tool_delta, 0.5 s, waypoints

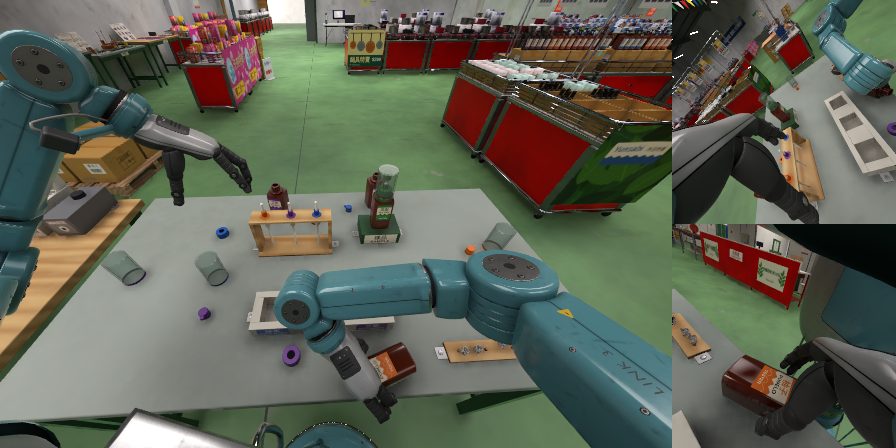R 73 493 104, 39 91 16, 37 0 -93, 76, tips 15 1 124, 24 92 126, 7 92 125. L -227 250 338, 0 100 -1, -92 0 -39, 96, tips 15 12 123, 24 -105 124, 6 -106 125. Base. Head 12 45. Camera 1341, 0 70 71, 100 0 0

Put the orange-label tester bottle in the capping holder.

R493500514500500500499t500502500i500500500m500498500 L500500500i500500500m500500500 B500500500
